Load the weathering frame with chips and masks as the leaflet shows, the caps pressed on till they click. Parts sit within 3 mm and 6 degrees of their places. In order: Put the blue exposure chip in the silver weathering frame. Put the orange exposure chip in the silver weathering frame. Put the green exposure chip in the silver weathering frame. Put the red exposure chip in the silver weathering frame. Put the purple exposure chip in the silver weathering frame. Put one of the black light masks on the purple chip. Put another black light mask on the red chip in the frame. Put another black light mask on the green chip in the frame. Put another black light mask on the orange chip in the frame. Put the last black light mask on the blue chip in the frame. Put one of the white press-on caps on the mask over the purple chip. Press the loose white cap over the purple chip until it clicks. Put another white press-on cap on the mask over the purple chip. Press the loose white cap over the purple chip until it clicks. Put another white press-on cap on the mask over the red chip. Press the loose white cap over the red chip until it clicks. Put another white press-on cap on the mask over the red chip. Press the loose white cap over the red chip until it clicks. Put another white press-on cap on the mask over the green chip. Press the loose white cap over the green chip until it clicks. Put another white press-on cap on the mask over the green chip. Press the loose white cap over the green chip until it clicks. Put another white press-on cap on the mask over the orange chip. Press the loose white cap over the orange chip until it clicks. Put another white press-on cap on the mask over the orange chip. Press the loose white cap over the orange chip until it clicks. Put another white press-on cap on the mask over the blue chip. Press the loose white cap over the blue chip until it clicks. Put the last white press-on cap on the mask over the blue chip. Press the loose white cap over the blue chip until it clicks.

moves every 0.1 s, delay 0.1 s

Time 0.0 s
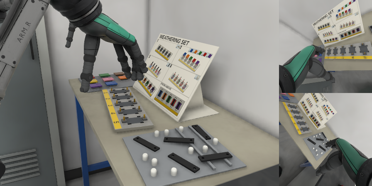C521 R486537367500600500569500573096t515488623i521606624m504606625r487607622l472604602e436551306 L451534468500600500431500428096t515512623i521394624m504394625r487393622l472396602e361508492

hold
R507500497e501496496
R518500493e504489489
R524499491e506486488
R522499492
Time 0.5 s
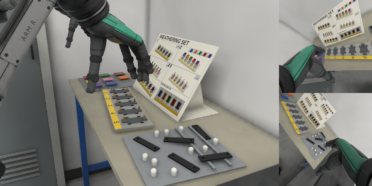C521 R492537365500600500569500573096t515488623i521606624m504606625r487607622l472604602e437547303 L451534468500600500431500428096t515512623i521394624m504394625r487393622l472396602e361508492

R515499495
hold
hold
hold
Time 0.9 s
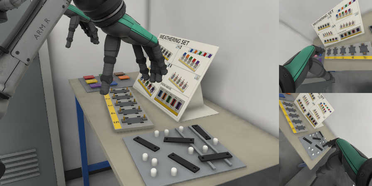C521 R496537364500600500569500573096t515488623i521606624m504606625r487607622l472604602e438546303 L451534468500600500431500428096t515512623i521394624m504394625r487393622l472396602e361508492

hold
hold
B504500497
B510500491
B517501485
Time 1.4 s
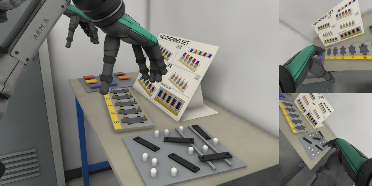C521 R496536363500600500569500572096t515488623i521606624m504606625r487607622l472604602e439546303 L452534468500600500430500428096t515512623i521394624m504394625r487393622l472396602e363508493

B522501479
B528501474
B533501469
B538501465
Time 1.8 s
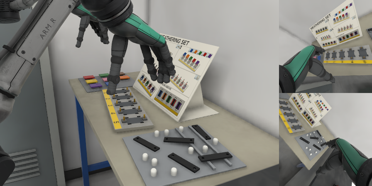C521 R501536363500600500574500568096t515488623i521606624m504606625r487607622l472604602e440546306 L464534470500600500426500433096t515512623i521394624m504394625r487393622l472396602e378508501

B541501462
B544501460
B545501459
B545501459
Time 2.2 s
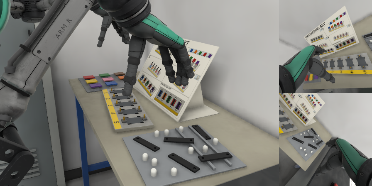C521 R510536360500600500580500559096t515488623i521606624m504606625r487607622l472604602e444546310 L484534471500600500419500441096t515512623i521394624m504394625r487393622l472396602e403508511

B544501460
B542501461
B539501464
B534501468
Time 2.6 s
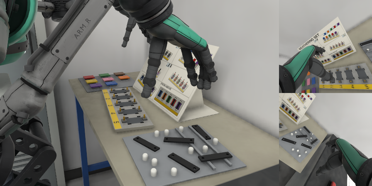C521 R518537357500600500586500551096t515488623i521606624m504606625r487607622l472604602e446546314 L504534470500600500414500449096t515512623i521394624m504394625r487393622l472396602e423508517

B530501473
B524501478
B518501483
B511500489
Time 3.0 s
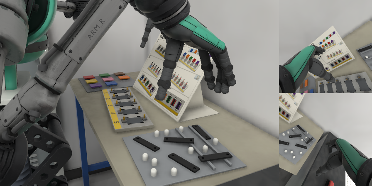C521 R525537353500600500590500544096t515488623i521606624m504606625r487607622l472604602e449546317 L520535467500600500410500457096t515512623i521394624m504394625r487393622l472396602e445508521

hold
hold
hold
hold
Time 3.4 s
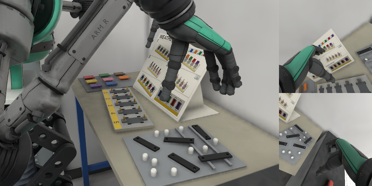C521 R526537352500600500591500542096t515488623i521606624m504606625r487607622l472604602e450546317 L522534466500600500409500458096t515512623i521394624m504394625r487393622l472396602e447508521

hold
hold
hold
hold
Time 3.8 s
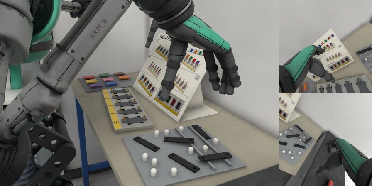C521 R526537353500600500591500542096t515488623i521606624m504606625r487607622l472604602e450546317 L522534466500600500409500458096t515512623i521394624m504394625r487393622l472396602e447508521

hold
Li499500500m500508500r500502501
Li497500500m500530494r500525500l501510505
Li495500500m501553474r501555484l504540505
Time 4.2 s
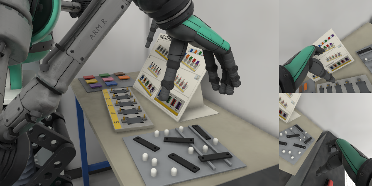C521 R526536353500600500591500542096t515488623i521606624m504606625r487607622l472604602e450546317 L522534466500600500409500458096t515512623i521394624m504396625r487394622l472396602e447508521

Li495500500m502550454r502559458l507562483
Lm502529458r502537446l506551456
Lm501509476r501512463l503523457
Ll500502475
